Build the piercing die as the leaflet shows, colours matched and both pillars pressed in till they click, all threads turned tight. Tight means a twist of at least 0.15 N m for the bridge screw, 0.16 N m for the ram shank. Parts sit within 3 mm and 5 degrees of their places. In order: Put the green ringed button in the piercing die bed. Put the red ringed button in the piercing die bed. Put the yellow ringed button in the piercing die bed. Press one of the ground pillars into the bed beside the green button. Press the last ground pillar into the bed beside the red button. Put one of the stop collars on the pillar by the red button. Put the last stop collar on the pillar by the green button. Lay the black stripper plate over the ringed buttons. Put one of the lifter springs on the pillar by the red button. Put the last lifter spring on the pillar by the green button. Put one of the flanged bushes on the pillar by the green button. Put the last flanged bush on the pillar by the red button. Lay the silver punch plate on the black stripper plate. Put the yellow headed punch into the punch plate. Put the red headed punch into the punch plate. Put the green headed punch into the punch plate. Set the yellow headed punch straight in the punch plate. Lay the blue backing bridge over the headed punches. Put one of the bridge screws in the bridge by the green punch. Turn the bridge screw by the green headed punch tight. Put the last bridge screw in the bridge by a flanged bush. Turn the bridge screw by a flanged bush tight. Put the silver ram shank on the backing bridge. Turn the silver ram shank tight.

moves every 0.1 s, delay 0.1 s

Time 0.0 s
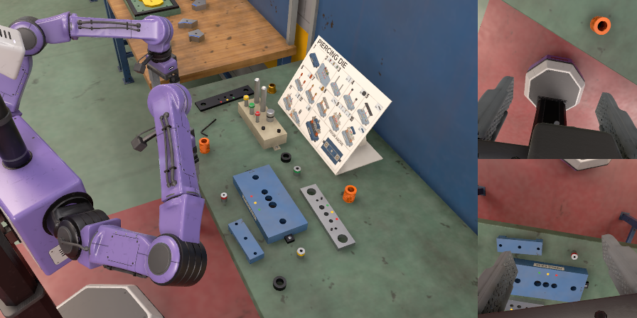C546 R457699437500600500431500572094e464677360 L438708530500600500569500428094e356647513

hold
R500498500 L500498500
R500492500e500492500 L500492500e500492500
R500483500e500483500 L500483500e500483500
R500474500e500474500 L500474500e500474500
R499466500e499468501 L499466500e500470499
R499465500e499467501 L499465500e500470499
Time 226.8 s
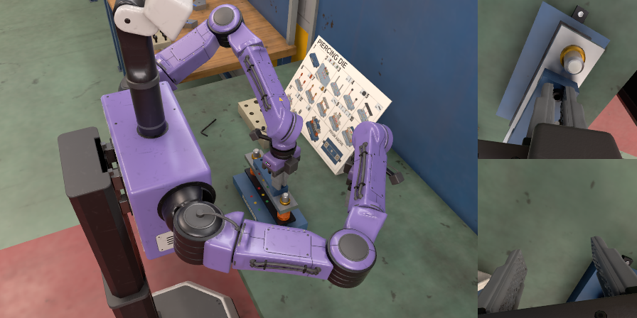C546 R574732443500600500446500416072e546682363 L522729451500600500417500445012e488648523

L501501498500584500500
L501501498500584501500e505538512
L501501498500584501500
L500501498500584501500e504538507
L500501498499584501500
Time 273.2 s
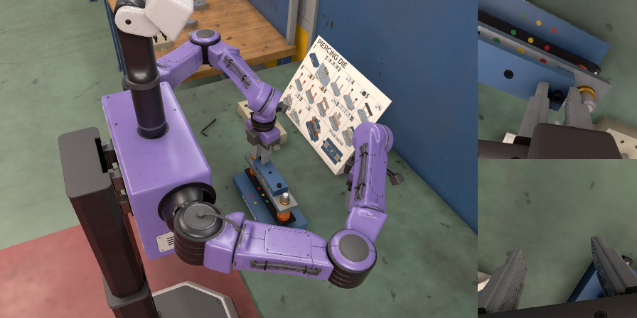C546 R574733442500600500446500416072e546683363 L511729477500600500431500573022e470679550

L500500500500421500500e499477500
L500500500500421500500e499478500
L500500500500420500500
L500499500500420500500e499477498
L500499500500420500500
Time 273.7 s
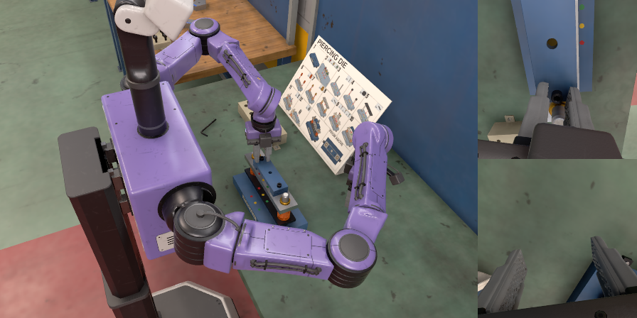C546 R574733442500600500446500416072e546682363 L511729477500600500403500476022e470670550

L500499500500421500500e498478498
L500499500500421500500
L500499500500421500500e499477495
L500500500500421500500
L500499500500421500500e497476495
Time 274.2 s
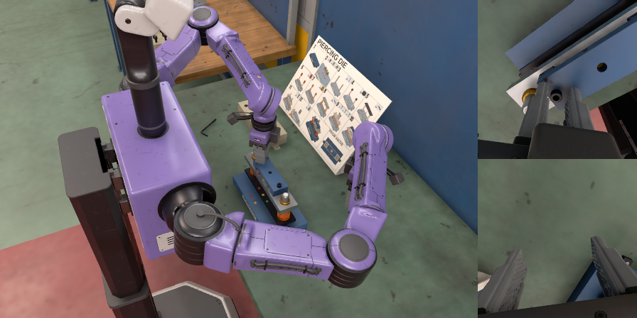C546 R574733442500600500446500416072e546682363 L511729477500600500472500404022e470660549

L500500500500420499500
L499499500500420499500e497475492
L499499500500420499500
L499499500499421500500e496474490
L500499500499421500500
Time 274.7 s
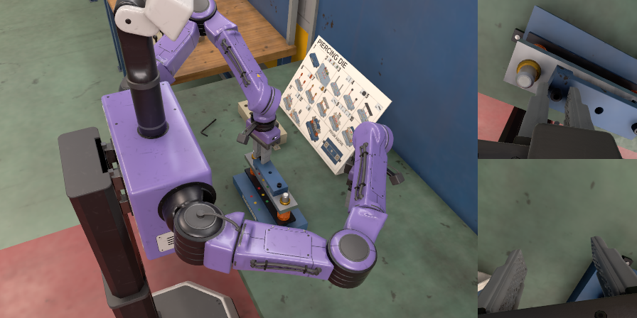C546 R574733442500600500446500416072e546682363 L511729477500600500570500429022e469650545

L500500499499425500500e495455474
L500500500500444500500
L500499500500471500479e496467479
L500499500500511500500e498486490
L500499501500545500500
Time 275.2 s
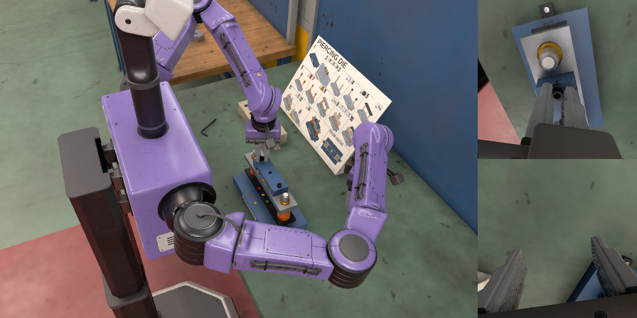C546 R574733442500600500446500416072e546682363 L511729477500600500600500498012e467636538

L500499501500568500500e502518512
L500499501500579500500
L501499500500582500500e503532520
L501500500500583500500
L501500500500584500500e503532517
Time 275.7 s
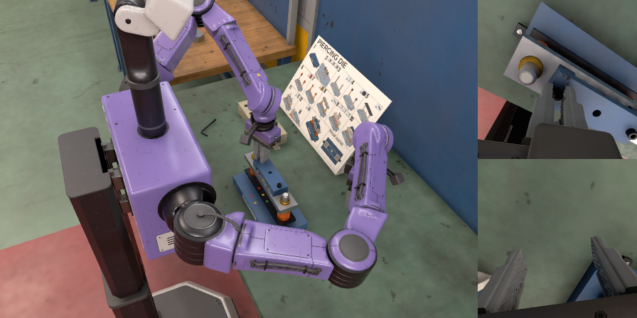C546 R574733442500600500446500416072e546682363 L511729477500600500562500421012e468641541

L501500500500584500500
L501500499500584500500e502531515
L502500499500584500500
L502500499500584500500e502530511
L502500498499584500500
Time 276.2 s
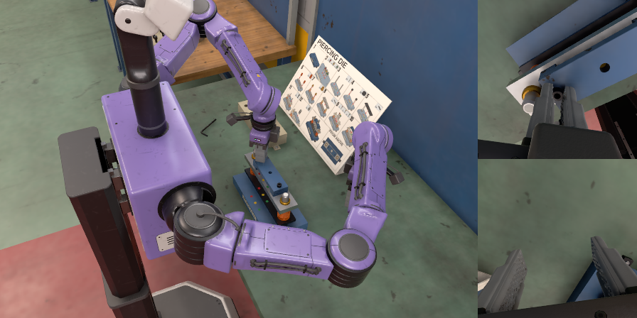C546 R574733443500600500446500416072e546682363 L511729478500600501457500410012e469652546

L501500498499584500500e502529507
L501500498499583500500
L501499498499583500500e501529506
L501499497499584500500
L500499497500584500500e502530504
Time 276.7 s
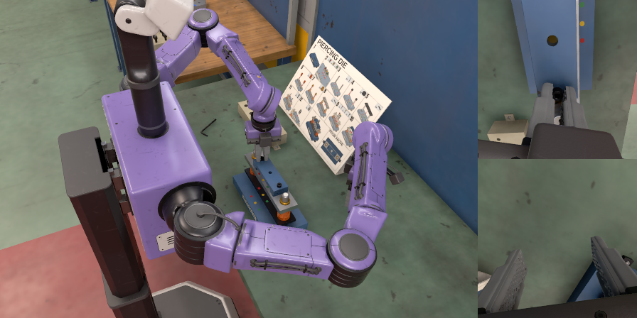C546 R574733443500600500446500416072e546682363 L511729478500600500400500498012e470662549

L500499497500584500500
L500499497500584500500
L499499498499584500500e500525501
L499499498499584500500
L499499498500584501500e500530501
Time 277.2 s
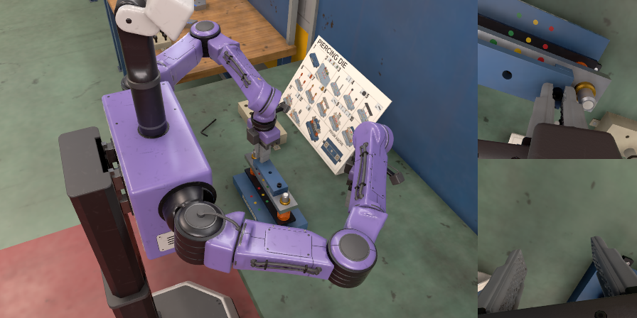C546 R575733443500600500446500416072e546682363 L512729478500600501454500589012e470672550

L499499498500584500500
L499499499500580500500
L499499499500559500500
L499499499500535500500
hold
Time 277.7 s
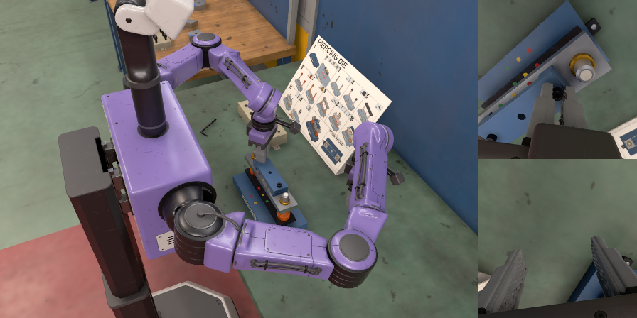C546 R575733442500600500446500416072e546682363 L512729477500600500550500587012e470682550

hold
hold
hold
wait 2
L499499500500520500500e499510500
L499499500500536500500
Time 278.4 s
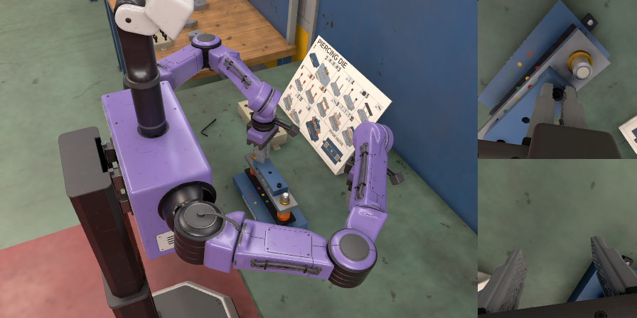C546 R575733442500600500446500416072e546682363 L512729477500600500556500583012e470682550

L499499500500537500500
hold
L500500500500510500500
hold
hold
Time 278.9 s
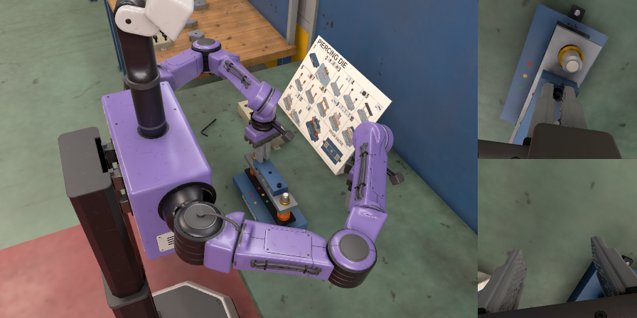C546 R574733442500600500446500416072e546682363 L511729477500600500581500558011e470686550

hold
L500500499500519500500
L500500499500535500500e501514496
L500500499500537500500
hold
hold
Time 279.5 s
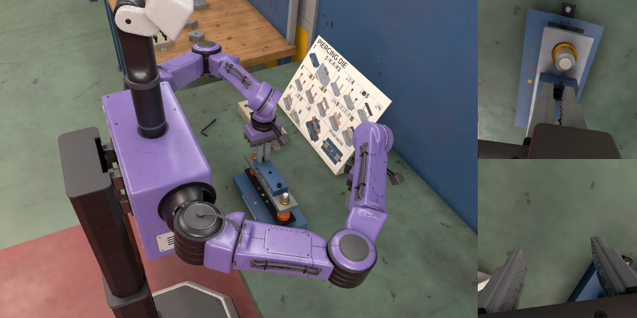C546 R574733442500600500446500416072e546682363 L511729477500600500593500537011e470689549

L500500500
L500500500500502500500
hold
L500500500500501500518
hold
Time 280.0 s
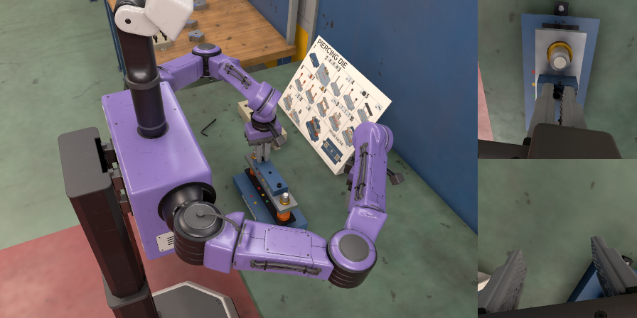C546 R574733442500600500446500416072e546682363 L511729477500600500596500528011e470690549

hold
hold
L500498500
L500490501500499500500
L500482503500497500500
L501479509500489500500
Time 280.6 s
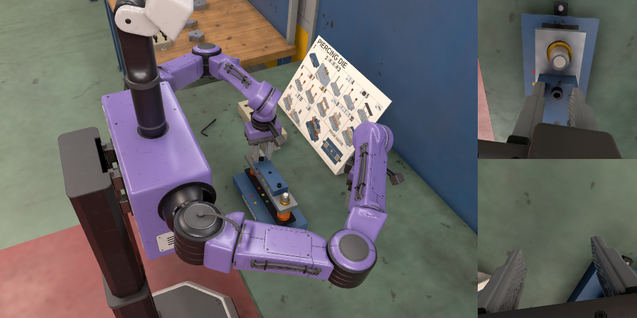C546 R574733442500600500446500416072e546682363 L511728477500600500596500527029e470690549

L502483516500480500523
L503491522500472500500
L504499528500466500500e480490513
L505505536500457500500e474493515
L505508542500449500500e470496515
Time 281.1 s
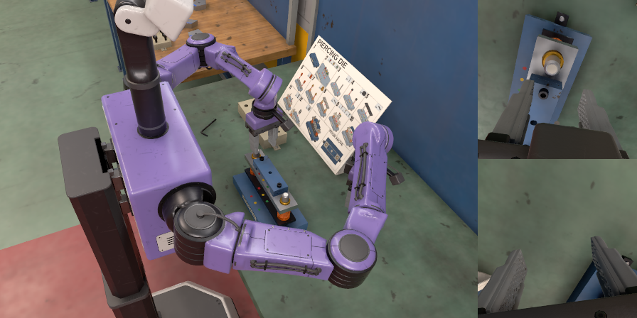C546 R574733442500600500446500416072e546682363 L513723484501600500584500554052e467683552

L505508539500453500500
L504506532500460500500
L504507530500463500500
L505508534500457500500
L507510544500446500500e475496508
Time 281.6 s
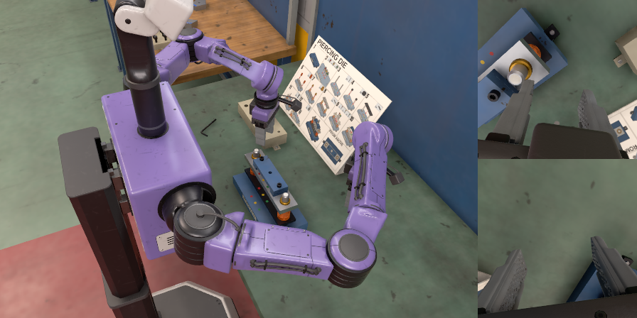C546 R574733442500600500446500416072e546682363 L515726498500600500540500592052e457681557

L507512553500436500500e472497508
L507513558500430500500e471496508
L507514561500427500500e473498506
L508514561500426500500
L509513560500426500500
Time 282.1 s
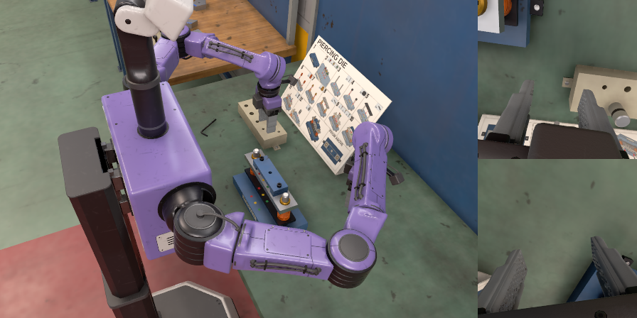C546 R574733442500600500446500416072e546682363 L518731518500600500456500590052e446680561

L508514560500425500500
L508514560501425500500e488499502
L508513561501426500500e492501501
L508513559501428500500
L507511550500439500500
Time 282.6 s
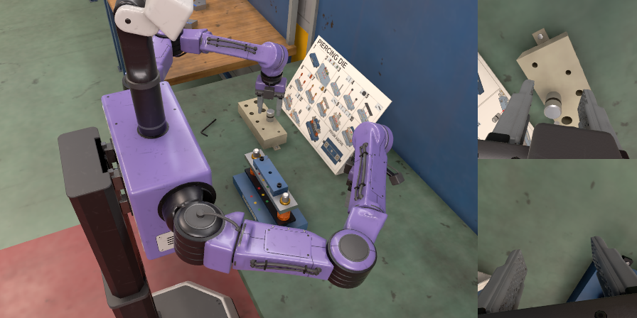C546 R574733442500600500446500416072e546682363 L521736541500600500401500513052e440679562

L505509538500453500500
L503505523500471500500
hold
hold
hold
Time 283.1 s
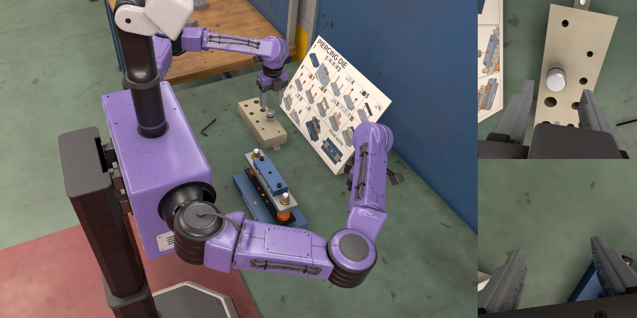C546 R574733442500600500446500416072e546682363 L523739553500600499408500461052e440679562

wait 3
L500500499
hold
hold
L500508499
L500516500
L500526500
L500531501
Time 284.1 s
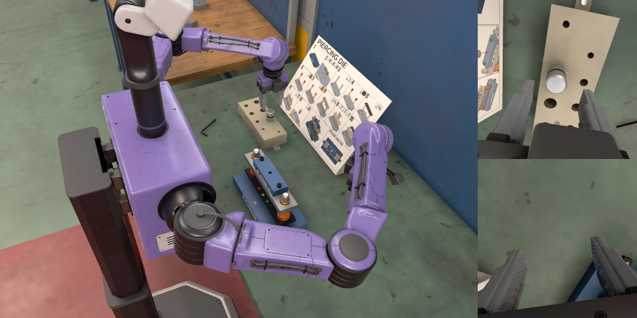C546 R574733442500600500446500416072e546682363 L523741553500600500408500461052e440679562

L500530500
L500525500
L500516500
hold
L500502500
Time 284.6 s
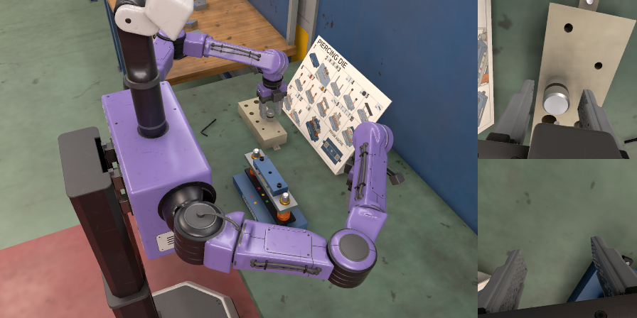C546 R574733442500600500446500416072e546682363 L523751553500600500408500461052e441681561

hold
hold
L500500500501500500460
L500500500501500500460
L500500500500500500466
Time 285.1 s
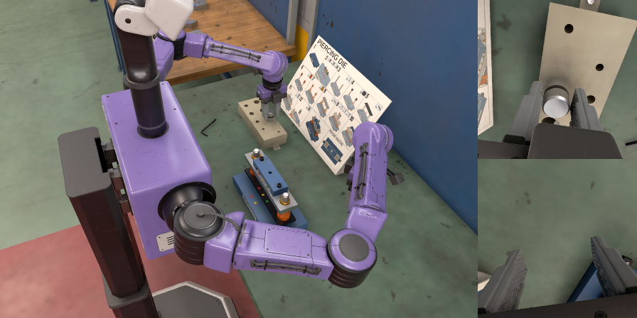C546 R574733442500600500446500416072e546682363 L523752553500600500408500461027e441682561

hold
hold
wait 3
L500490499e498502500
L500480495500496500500
L499468479500483500500
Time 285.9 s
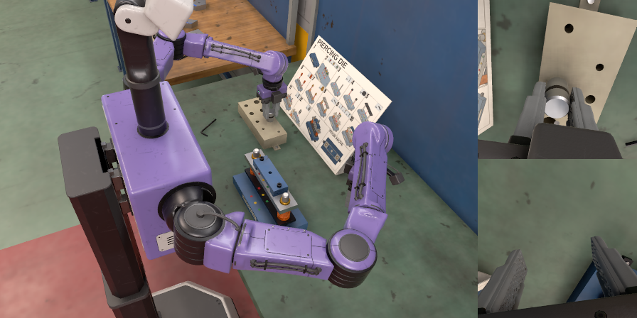C546 R574733442500600500446500416072e546682363 L523752553500600500408500461027e441682561

L497462459500467500500
L496462439500451500500
L495466426500441500500
L495469419500435500500e519484497
L495472416500432500500
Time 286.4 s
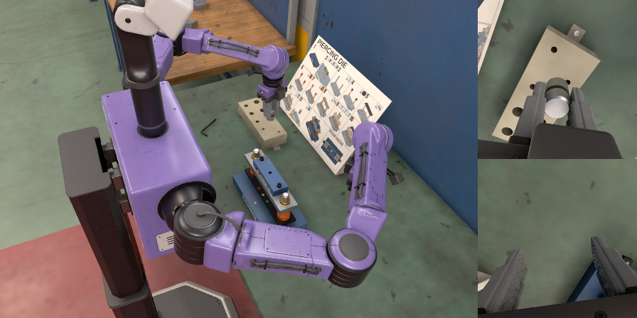C546 R574733442500600500446500416072e546682363 L522739539500600500432500427027e442677562

L494472415499431500500
L494472415499431500500
L494472415499431500500e542467483
L494473416499432500500e546464477
L494475422499437500500e544463473
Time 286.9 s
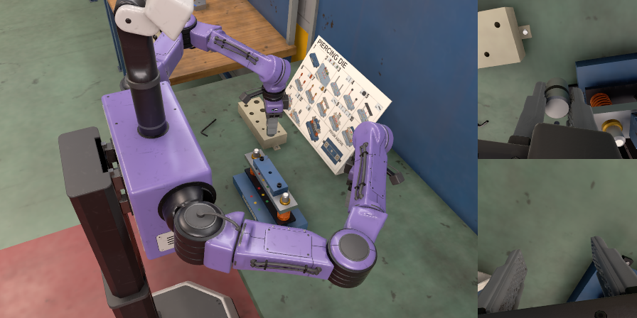C546 R574733442500600500446500416072e546682363 L520728507501600500515500401027e454668558

L495479431500444500500e539462472
L496484447500456500500e530469475
L496489459499466500500
L497491458499465500500
L497492451499460500500
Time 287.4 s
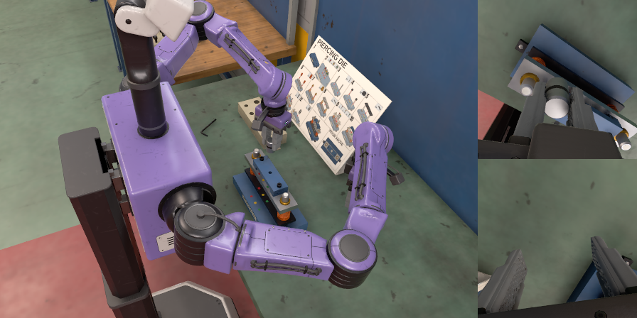C546 R575733442500600500446500416072e546682363 L518721482500600501575500434027e468655548

L497492450500459500500e523455458
L497493455500465500500e515453457
L498496471500477500500e507464469
L499498485
L499499496
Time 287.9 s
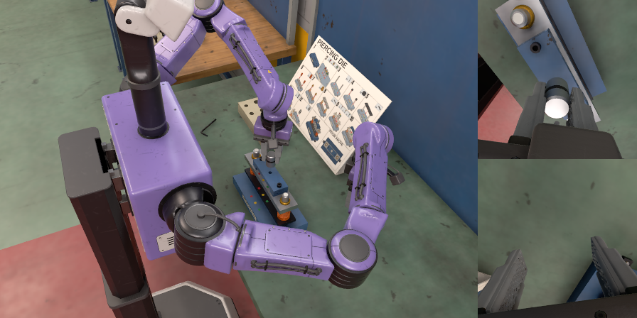C546 R575733442500600500446500416072e546682363 L517718465500600501597500476027e475641534

L499499500499498500500
hold
hold
L500506500e500497497
L500513501e501494493
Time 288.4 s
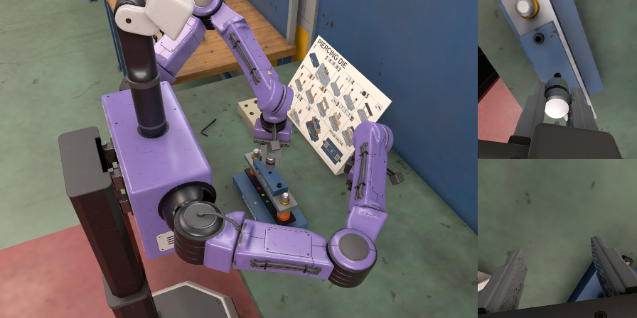C546 R575733443500600500446500416072e546682363 L517718464500600500598500480027e475639533

L500518502e502493491
L500517501e502494492
L500511500
hold
hold
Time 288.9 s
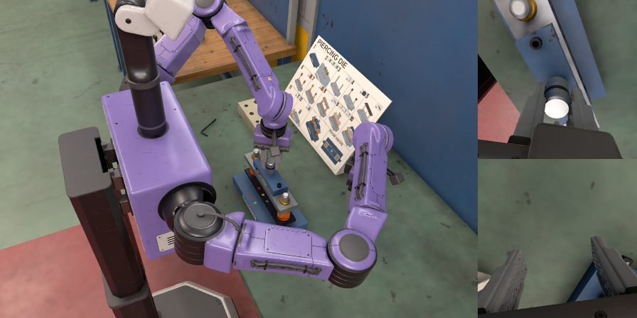C546 R575733442500600500446500416072e546682363 L517724464500600500598500480028e476637530

hold
L500502499500523500500e500499499
L500502499500547500500
L500502499500568500500e506519511
L500502498500576500500
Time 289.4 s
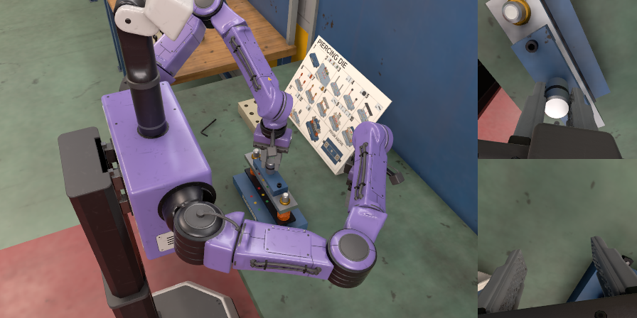C546 R574733443500600500446500416072e546682363 L517724464500600500594500465027e476636530

L500502498500579500500e509534517
L500502498500580500500
L500502498500580500500e508537515
L500502498500580500500
L500502498500580500500e507536512
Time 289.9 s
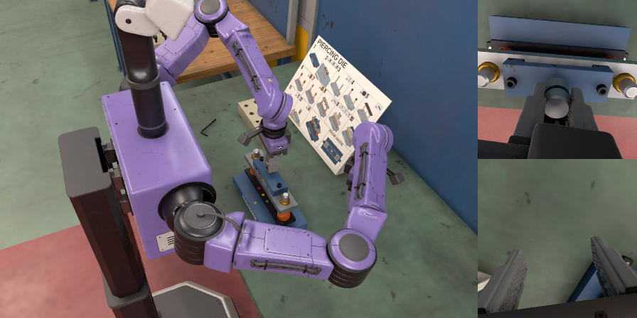C546 R574733443500600500446500416072e546682363 L517724464500600500519500402027e478647535

L499502498500580500500
L499501498500580500500e506535508
L499501498500580500500
L499501498500580500500e505535506
L499501499500580500500
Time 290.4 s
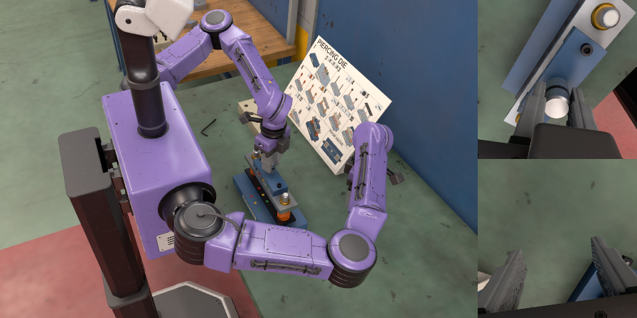C546 R575733443500600500446500416072e546682363 L517724464500600500424500435027e481659539

L499501499500580500500e504535503
L499501499501580500500
L499501499501580500500e503533501
L499501499501580500500
L499501500500580500500e502535498
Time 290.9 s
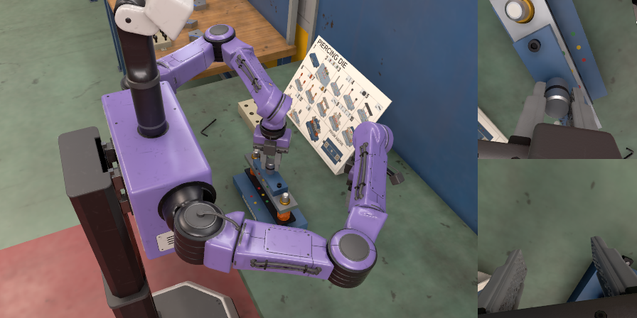C546 R575733443500600500446500416072e546682363 L517724464500600500406500533027e482671540

L499501500500580500500
L499501500500580500500e501536496
L499501500500580500500
L500501500500580500500e501535492
L500501500500580500500
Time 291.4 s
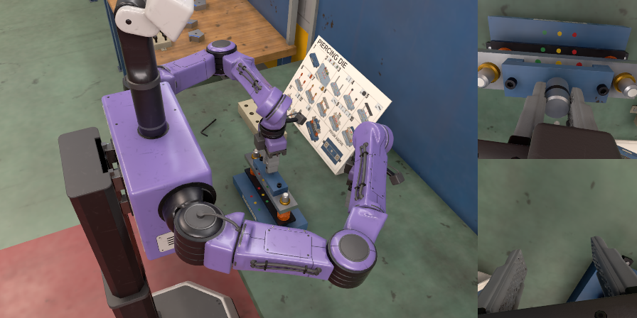C546 R575733442500600500446500416072e546682363 L517724464500600500482500598027e482683540

L500501500501580500500e500535490
L500501500500580500500e500528491
L501501500500580500500e500518494
L501501499500580500500
L501501499500580500500
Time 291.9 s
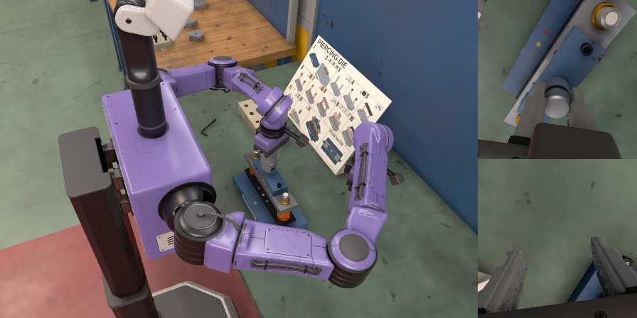C546 R575733442500600500446500416072e546682363 L517724464500600500576500565027e482694537

L501501499500576500500
L501501499500557500500
L500501499500534500500
hold
hold
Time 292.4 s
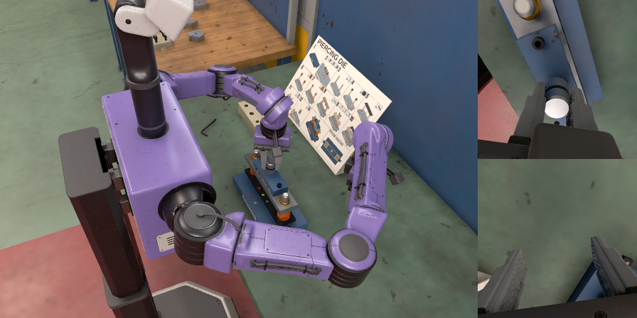C546 R574733442500600500446500416072e546682363 L517724464500600500598500483027e482700534

hold
hold
L500501499500476500510
L500501499500452500500e500484507
L500501499500430500500
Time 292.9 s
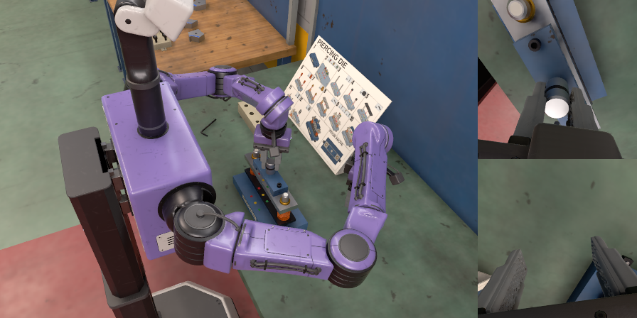C546 R574733443500600500446500416072e546682363 L517724464500600500598500481029e482700534

L500500500500421499500e500471511
L500500501500418499500
L500500500500417499500e500470509
L500500500499417500500
L500500500499417500500e499469506
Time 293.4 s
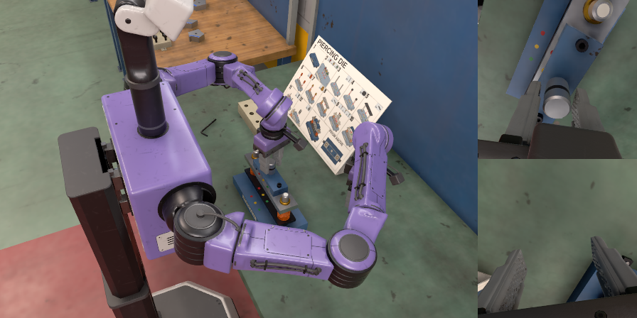C546 R574733442500600500446500416072e546682363 L517725464500600500570499572037e483689538

L500499500499417500500
L500499500500418500500e499469505
L500499500500418500500
L500500500500418500500e498468501
L500500500500417500500e497467501
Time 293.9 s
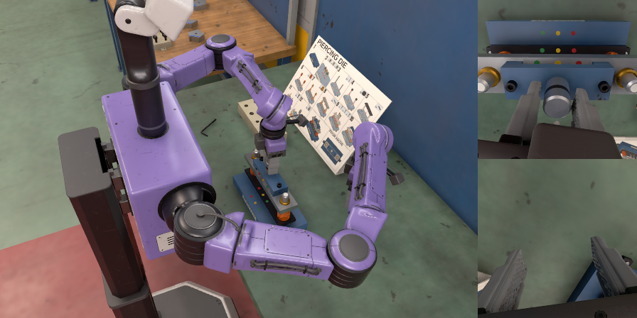C546 R574733442500600500446500416072e546682363 L517724464500600500468500595037e482677540

L500500500500417500500e497468499
L500499500500417500500e497469498
L499499500500417500500
L499499500500417499500e496469496
L500500500500417499500
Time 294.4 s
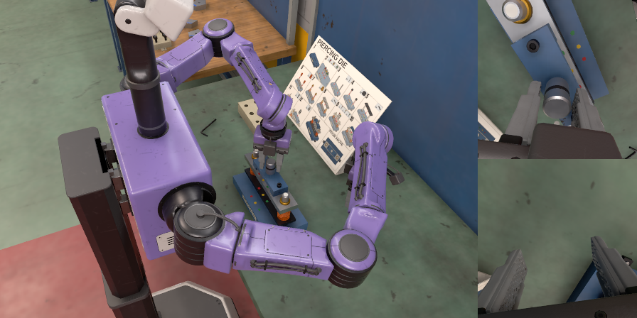C546 R574733442500600500446500416072e546682363 L517724464500600500401500515037e481664540

L500500500500418500500e495470494
L500500500499418500500
L500499500499418500500e494469490
L500499500500417500500
L500500500500417500500e494468486
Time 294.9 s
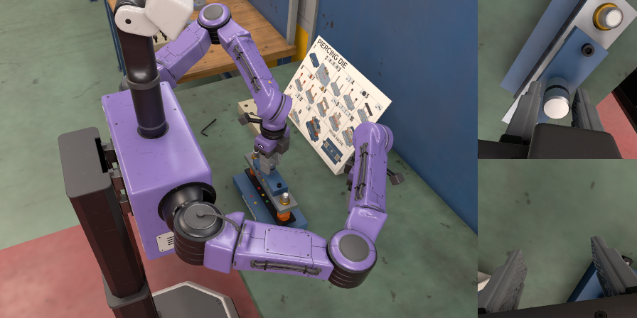C546 R574733442500600500446500416072e546682363 L517724464500600500442500419037e479651537

L500500500500417500500e493467485
L500500499500417499500e493468483
L500499500500417499500
L499499500500418500500e490466478
L499499500499418500500
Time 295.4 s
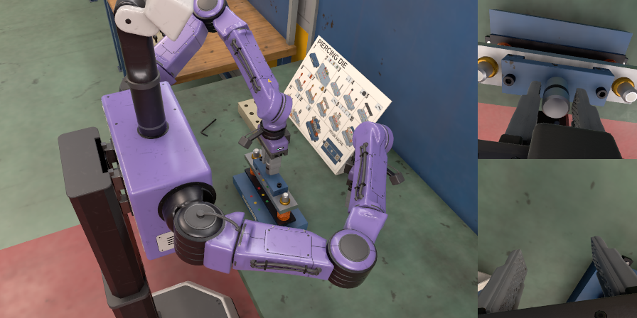C546 R574733442500600500446500416072e546682363 L517724464500600500546500411037e477639531

L499500499499418500500e486460465
L500500499500421500500e481450447
L501500500500441499500
L501499501500469499463e487472465
L501499501500510499500e495490488
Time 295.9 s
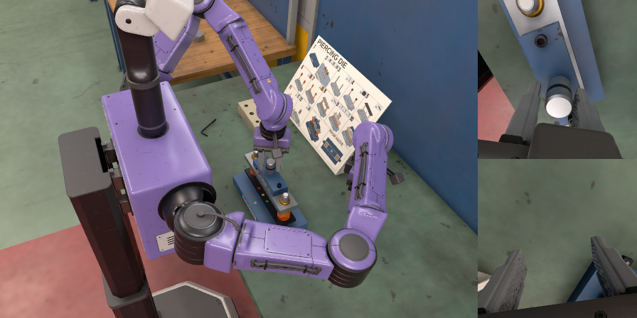C546 R574733443500600500446500416072e546682363 L516725464500600500600500496037e471622516

L500500501500544500500
L499500501500568500500e509519525
L499500501500579500500
L500500501500582500500e513533537
L500500501500583500500
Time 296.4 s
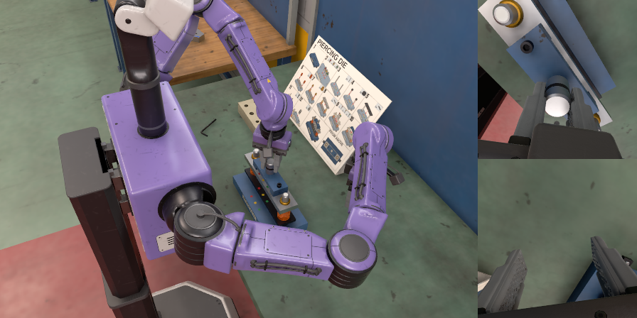C546 R575733442500600500446500416072e546682363 L517724464500600500588500452027e472623518

L501500501500583500500e512536532
L501500500500583500500e511537529
L501500500500582500500
L501500499500582500500e510537522
L501500499500582500500
